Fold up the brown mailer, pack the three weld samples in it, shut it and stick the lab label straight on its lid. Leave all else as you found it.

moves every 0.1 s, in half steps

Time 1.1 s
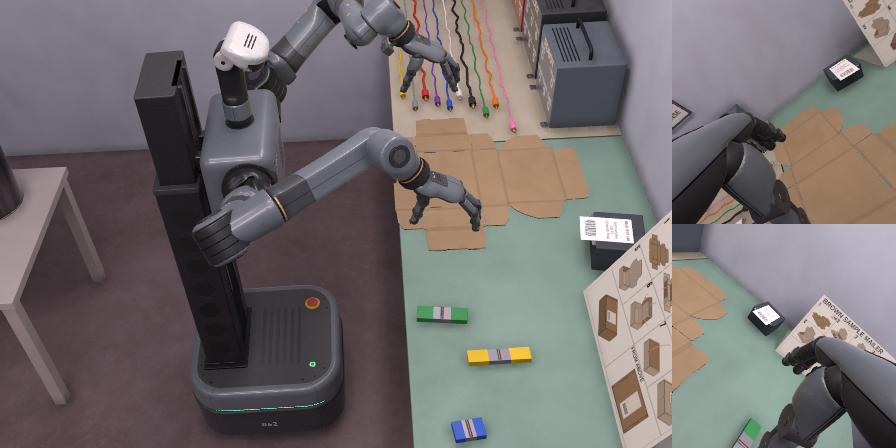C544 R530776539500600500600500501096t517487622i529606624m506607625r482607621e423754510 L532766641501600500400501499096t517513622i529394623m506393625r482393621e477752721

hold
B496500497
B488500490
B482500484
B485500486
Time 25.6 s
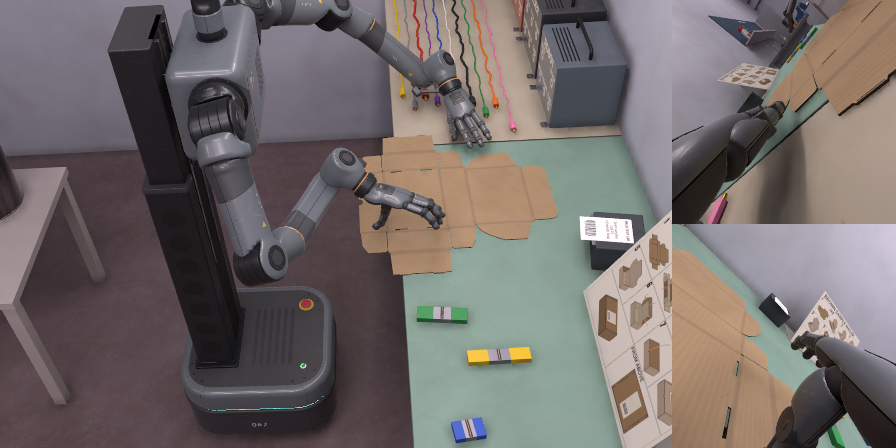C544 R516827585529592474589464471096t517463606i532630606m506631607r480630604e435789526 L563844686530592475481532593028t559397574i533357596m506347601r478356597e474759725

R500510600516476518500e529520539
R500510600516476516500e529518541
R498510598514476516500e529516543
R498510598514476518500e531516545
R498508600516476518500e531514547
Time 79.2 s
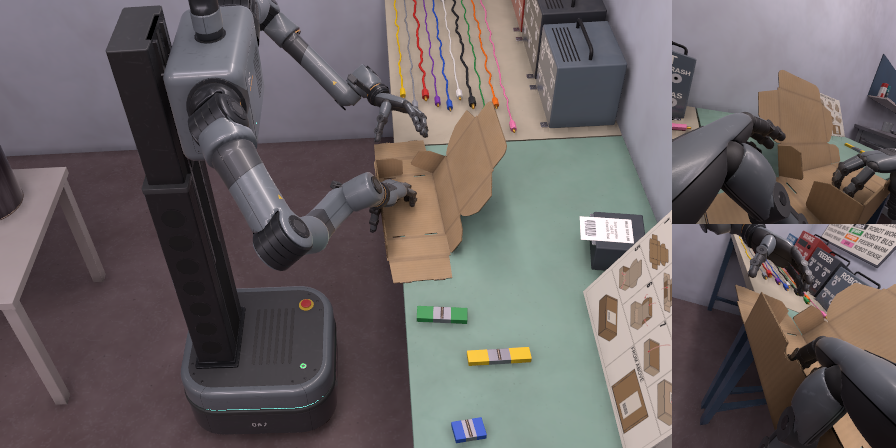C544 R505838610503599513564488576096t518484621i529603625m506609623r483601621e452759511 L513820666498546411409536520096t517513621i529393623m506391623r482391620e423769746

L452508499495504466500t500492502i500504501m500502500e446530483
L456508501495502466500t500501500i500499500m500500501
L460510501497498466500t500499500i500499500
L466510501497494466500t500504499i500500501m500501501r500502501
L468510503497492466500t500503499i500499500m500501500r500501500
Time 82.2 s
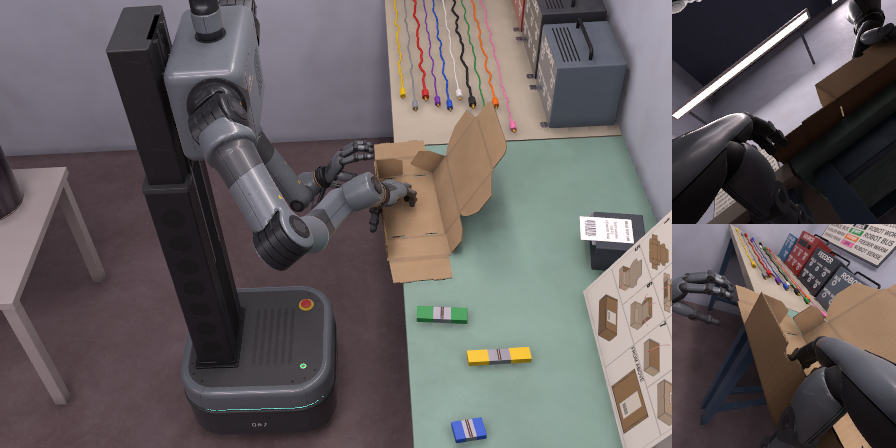C544 R505838610503599513564488576096t518484621i529603625m506609623r483601621e452759511 L494856677600500491501600509085t517505624i528404625m506403624r483402621e406805689

L554480501502496502500t500490500i499507500m500507500r501507500
L534452501504500502500t500490500i499511500m500510500r501510500e465490525
L514428498508504502500t500498500i500502500m500501500r501507500
L504416490512508502500t501485499i499508500m500504499r501506500
L504418484514510504500t501477497i499512499m500506499r500504500
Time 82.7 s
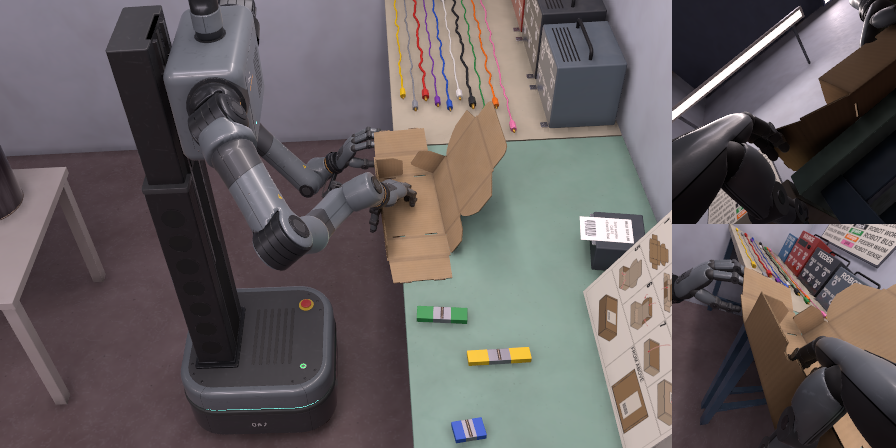C544 R505838610503599513564488576096t518484621i529603625m506609623r482602621e452759511 L503841676600502491500599514061t517491624i527414625m506413625r484415621e396802695

L506430480516514504500t502467493i499519498m500511498r500504500
L510444482516520506500t503466490i498521496m500516498r500505500
L512456486514526508500t499513502i500495501m500502501
L514466486512528508500i501487502
L510482490508518504500i502482503
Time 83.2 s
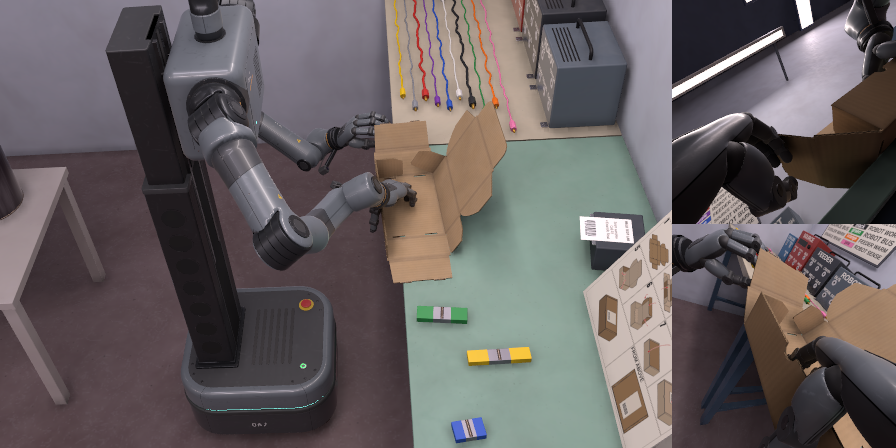C544 R505838610503599513564488576096t518484621i529603625m506609623r482602621e452759511 L505827671596510472498596529032t518474622i526427624m506423624r485421621e389796707

Li501489500r500501500
Li501493500
hold
L504502500500500502500i500498500
L506500500502504502500i500499500
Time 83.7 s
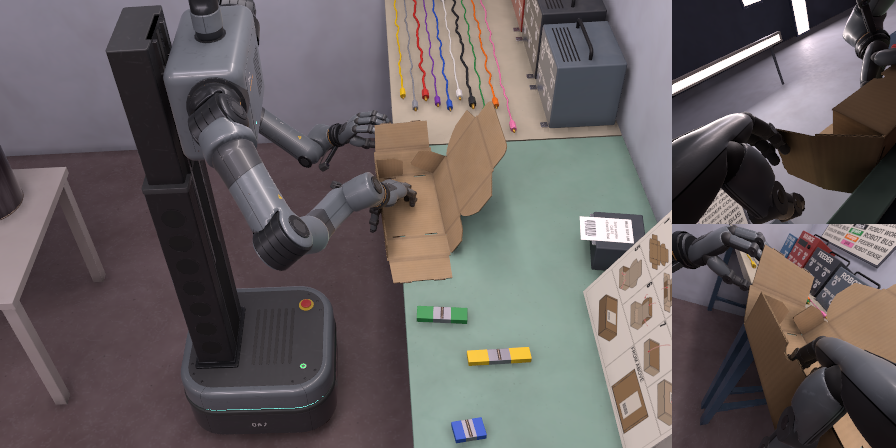C544 R505838610503599513564488576096t518484621i529603625m506609623r483602621e452759511 L505826670595511470499595530049t517485623i527417625m506421625r485421621e389796708

L514488492508514506500i500501500
L524476483514522510500i500502500
L538470477518526512500i500503500
L545472471520528514500
L551472465522526514500i500501500
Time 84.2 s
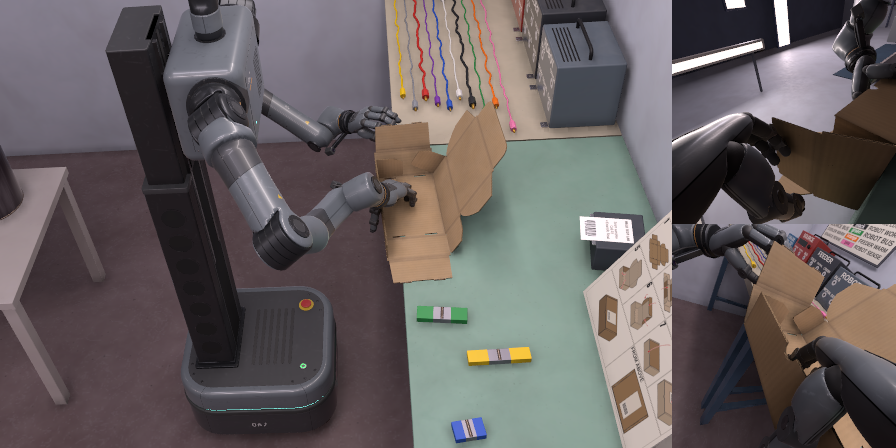C544 R505838610503599513564488576096t518484621i529603625m506609623r482602621e452759511 L511820665586523454498590543047t517485623i527420625m506421625r485421621e396792720

L553474459524522513500t500502500i500499500m500498500r500498500
L551478453524518511500
L545482451522514510500t500503500i500497499m500498500r500497500
L531492451516508506500t500504500i501494499m500497500r500496500
L517502456512502504500t500502500i500495500m500498500r500498500
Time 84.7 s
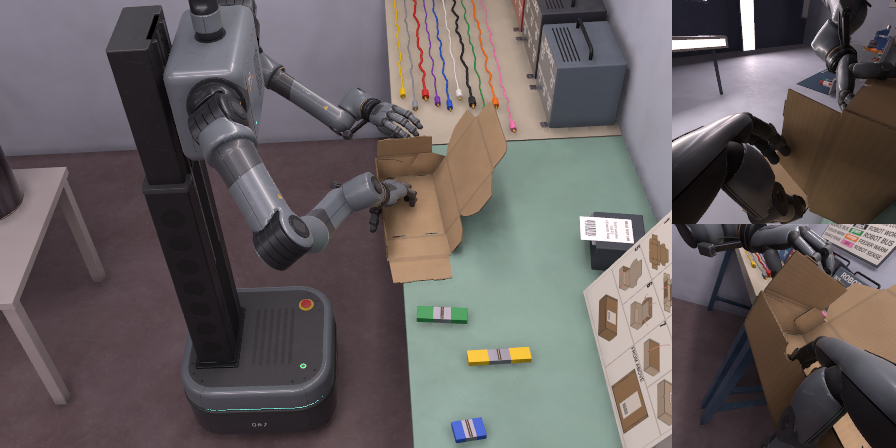C544 R505838610503599513564488576096t518484621i529603625m506609623r483602621e452759511 L522815652576541449498580560051t517487623i527420624m506419625r484418621e411790728

L505516458512500502500t500504500i501492500m500496500r500497500
L499524462512500502500i501493500
L499520476508500502500i501494500r500498500
L504510492504500500500
hold
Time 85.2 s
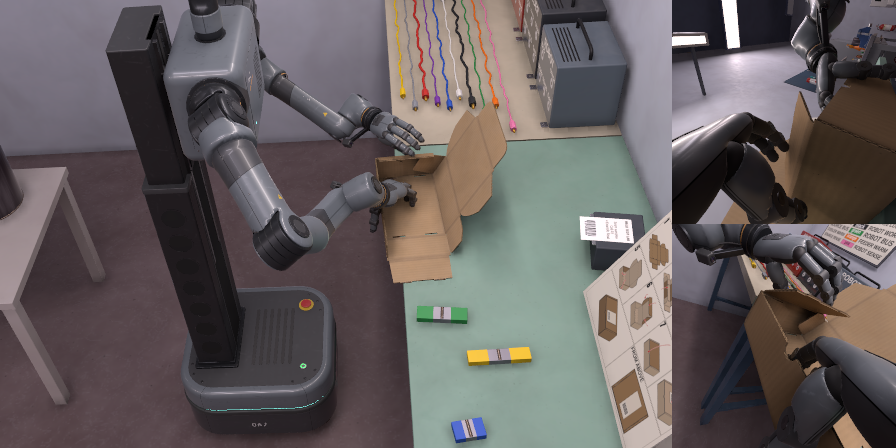C544 R505838610503599513564488576096t518484621i529603625m506609623r482602621e452759511 L522818645576545452497575566061t516491624i527412624m506415625r484415621e413792726

L504504500
L506502500502502500500t500503500i500498500m500497500r500497500
L510500502512508496500t500509500i501492500m500492500r499491500
L514498506522514492500t500511500i501488500m500489500r499489500
L516496508528518487500i501489500m500492500
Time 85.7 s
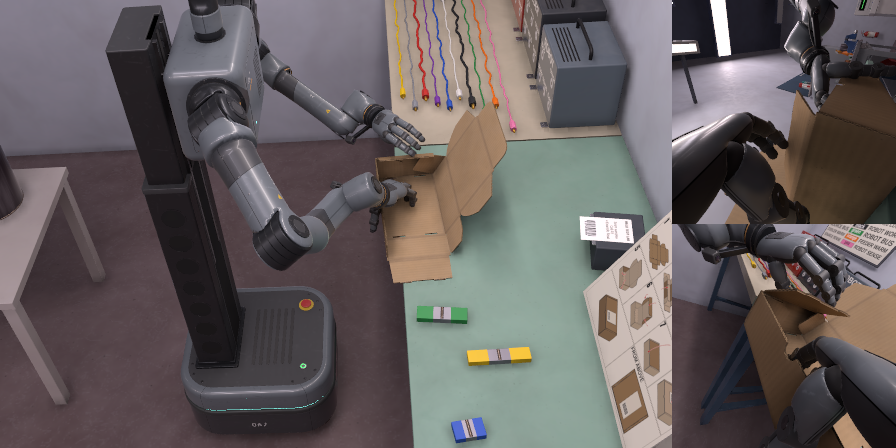C544 R505838610503599513564488576096t518484621i529603625m506609623r482602621e452759511 L522818645575546452502571571071t516496624i528407625m506410625r484410621e417789729

L516496508528520487500i501493499
L518496510528518487500
L518496508528518487500t500504500i500496499m500496500r500496500
L516498508528520487500t501508499i500496500m500491500r499491500
L518500508526522489500t501513496i501489496m500486498r499486498
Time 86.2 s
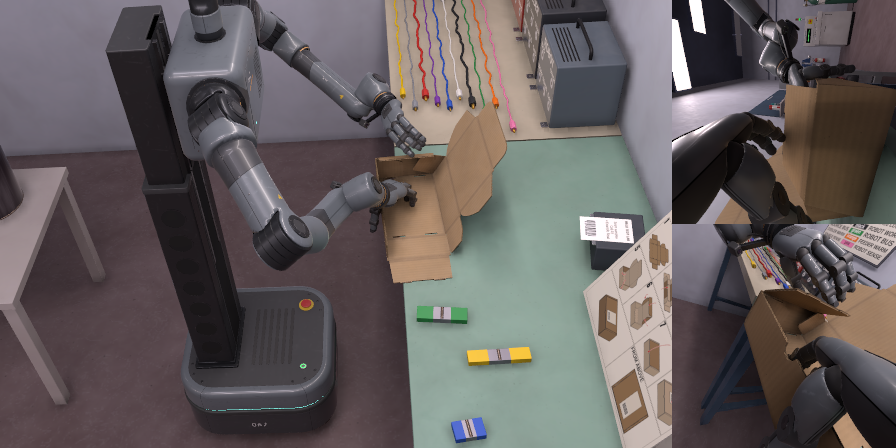C544 R505838610503599513564488576096t518484621i529603625m506609623r482602621e452759511 L526815647572549451526546585093t516506623i529393623m506401625r483400621e430778739

L524502505516526490500t501516493i502484492m500483494r498484495
L530504503506532490500t500516493i502483489m500485492r499489495
L534504501502534490500i502486490m500490494r499490494
L534506499502534490500i501491493
L534506497502534490500i500496496
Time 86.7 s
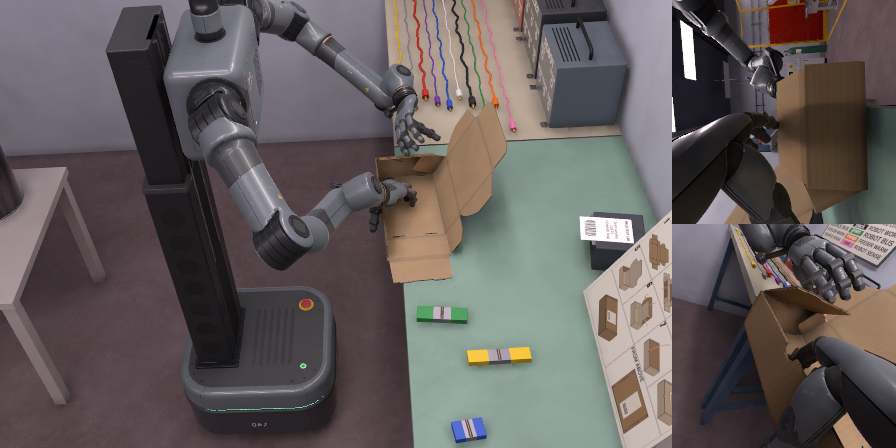C544 R505838610503599513564488576096t518484621i529603625m506609623r482602621e452759511 L532815648562545436553536577096t517525616i531373610m506381617r481382614e447773738

L534506497502534490500t500501500i500503501r500501500
L532506495502534490500t500496502i499510506m500501501r501505503
L530504493504534490500t500491504i499513508m500502501
L524502489504532490500t500485505i499515508m500504501
L520500486504532490500t500482506i499514507m500505501r500501501
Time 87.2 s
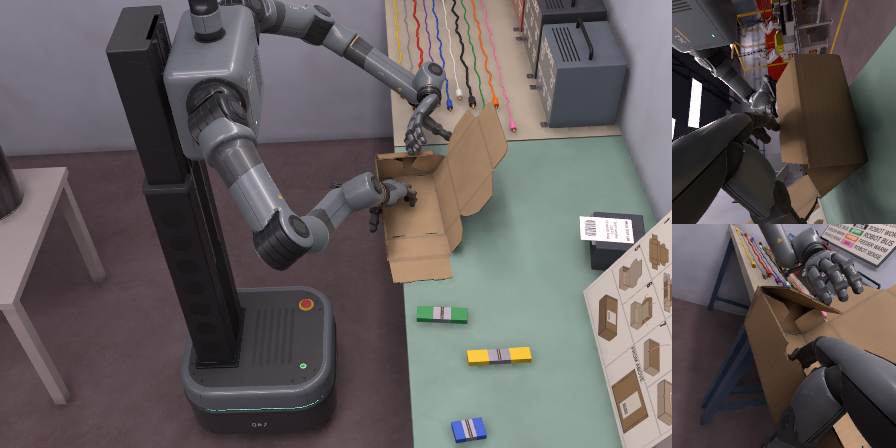C544 R505838610503599513564488576096t518484621i529603625m506609623r482602621e452759511 L538815645542541419578529556096t517518619i531379614m506383618r481385616e464771727

L518498484506534490500t500489504i499510505m500503501
L518494480506532488500t499512495i500499501m500497500r500496498
L512496480504520492500t498517492
Lt496516492i501493497
Lt495510494
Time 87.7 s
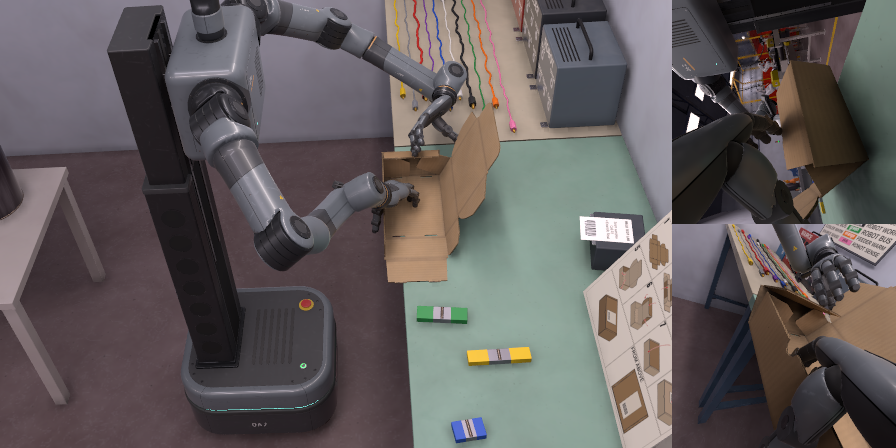C544 R507838609503599513565488575096t518484621i529604624m506612622r482603621e452760511 L540815643528542413589522540096t521526616i530383617m506382618r481382615e473769718

L502498496500502498500t494507495i500497498
Lt495501499i500499500
Lt496496503i500502501m500501500
Lt497490506i500506503m500503501r501506504
L496498496500498500500t497487507i499509504m500505502
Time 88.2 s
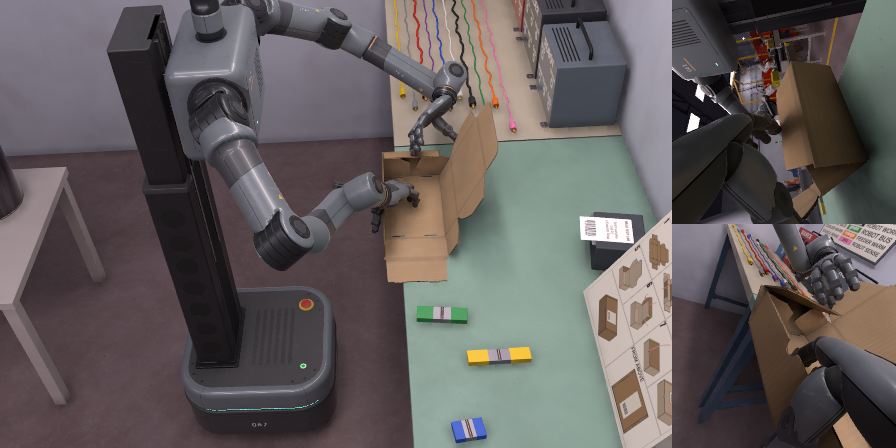C544 R507838609503599513565488575096t518484621i529604624m506612622r482603621e452760511 L540815643528541413589522539096t520526617i530382616m506383618r481383615e474769718

L490498494502494500500m500504501
L486498494502494500500t497490503i499513506m500510505r500504502
L486498494502494500500t498487503i499511505r501509503
L486500494500492500500
L486500496500492502500i500505502
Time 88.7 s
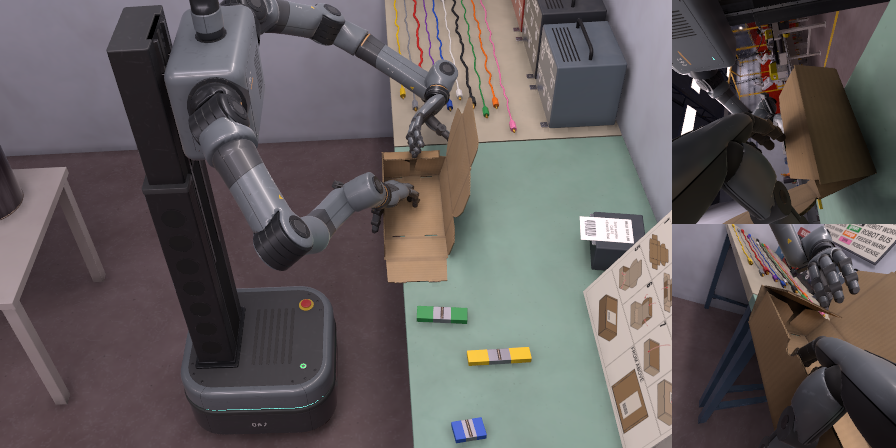C544 R507838609503599513565488575096t518484621i529604624m506612622r482603621e452760511 L536814643533543416586522545096t518513620i529395623m506394624r482394621e469769724

L486500496502492502500t499493502i500505502m500505501r500504500
L486500496502492502500t499492503i500505503r501506500
L486502498500492502500m500505501
L486500498500492502500
L486500496502494500500t499494502i500502501r500502500
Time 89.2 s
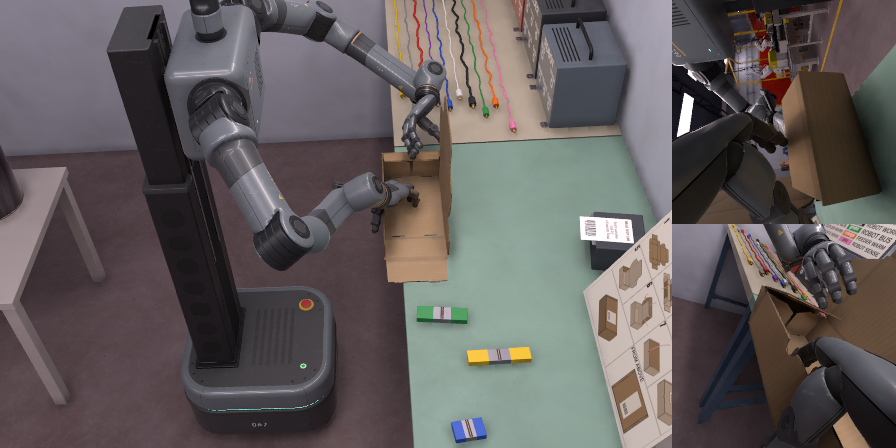C544 R507838609503599513565488575096t518484621i529604624m506612622r482603621e452760511 L533814643538544419582524552091t517508623i528402626m506399625r483401621e463769730

L486502496502494498500t499492502i500502500m500507500r500502500
L488506492506492486500t499490503i500506500r501507500
L490512490509490474500i500505500
L492516488515490468500i500503499
L494520488519492470500r500501500
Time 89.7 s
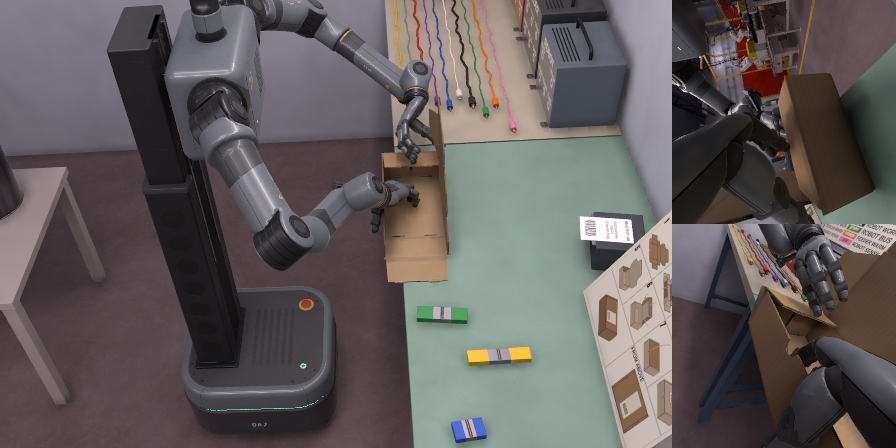C544 R507838610503599513565488575096t518484621i529604624m506612622r482603621e452760511 L530816642552543427579507561079t518504625i527410628m506406625r483408621e457769735

L496520490525496475500
L498522492530498479500e510470512
L500520494522498488500t498496501i500499500m500499500
Lt498499500i500498500
Lt499501500i500497500m500498500
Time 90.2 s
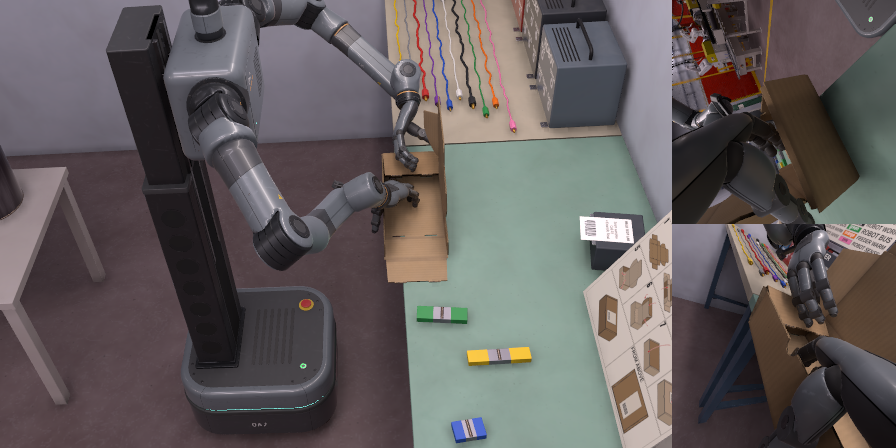C544 R506838609503599513565488575096t518484621i529604624m506613622r482604621e452760511 L530819642561546436577485563079t518503625i528408626m506406625r483408621e457764738

Lt499500500
hold
Li500498499
L502510498t499496501i500499499
L508514500504498510500t499497501i500497500m500499500r500498500
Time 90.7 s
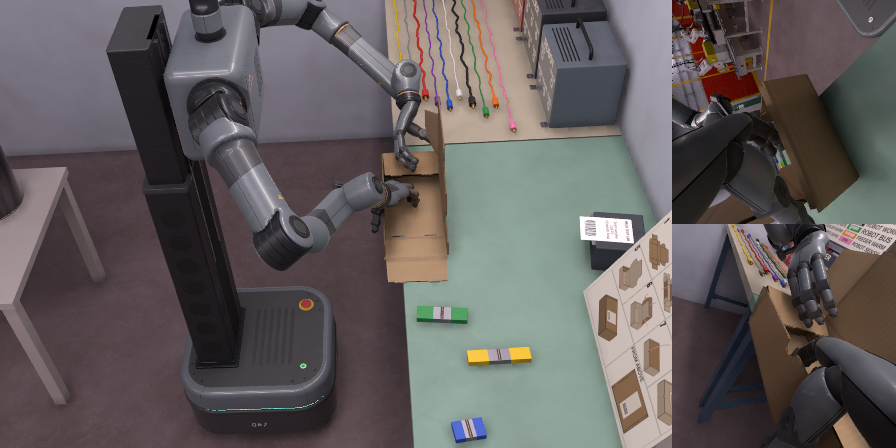C544 R506838609503599513565488575096t518484621i529604624m506613622r482604621e452760511 L530819641561547436577486562083t518506624i528408625m506404625r483408621e457764737

L516520502505494526500t499501500i501493500m500495500r499493500
L520522504503490534500t499505499i501489499m500492500r499491500
L520524506503488536500t499503499i501495499m500501500r500499500
L514522506501484532500t499503499i500506499m500509500r501507500
L504520504501478526500t500501500i499511500m500511500r501511500
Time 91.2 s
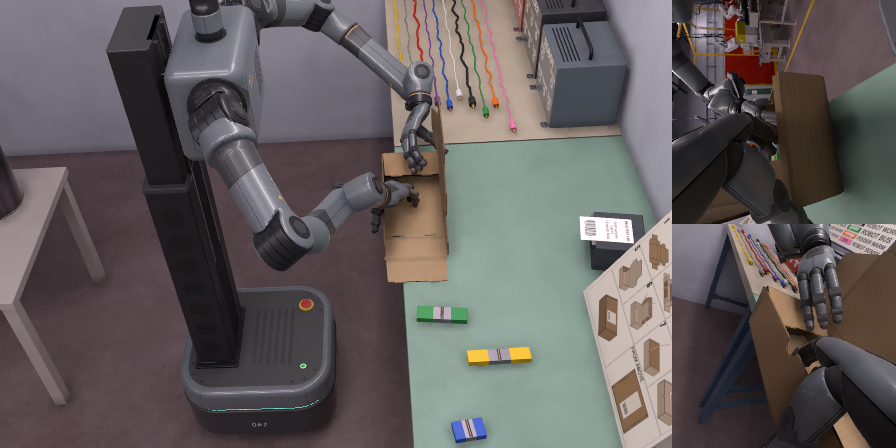C544 R506838609503599513565488575096t518484621i529604624m506613622r482604620e452760511 L533823642550563440572508569091t517508623i529399625m506403625r483404621e463764734

L496518502498470518500m500505500r500505500
L492516500496464514500i499513500m500505500r500505500
L490512500496462512500i499515501m500509500r501509500
L490510498496462512500i499515501m500512500r501512500
L494510498496462512500i499514501m500512500r501512500
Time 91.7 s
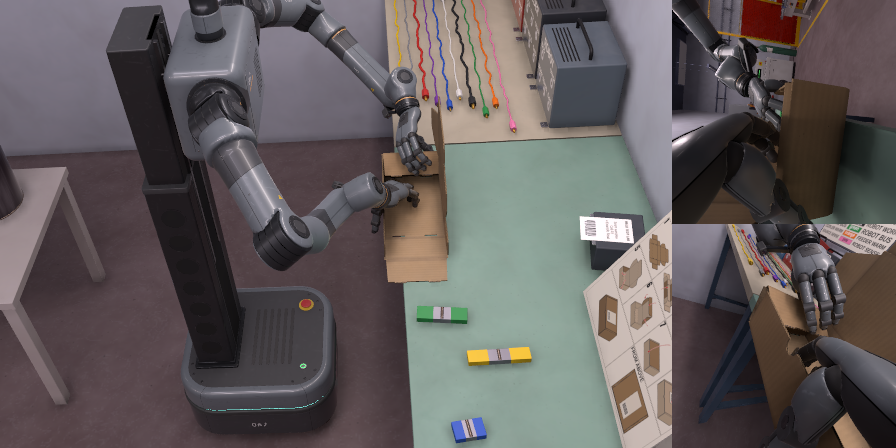C544 R506838609503599513565488575096t518484621i529604624m506613622r482604620e452760511 L530825642556569455543522587078t517509623i527411625m506418625r484420621e455765738

L498510498496462512500t500497501i500501500m500508500r501506500
L498510500498462512500t500491502i500502500m500499499r500498500
L496508500498462512500m500496499
L494508498500466512500
L494510498504470512500t500495500i500506500m500499500r500500499
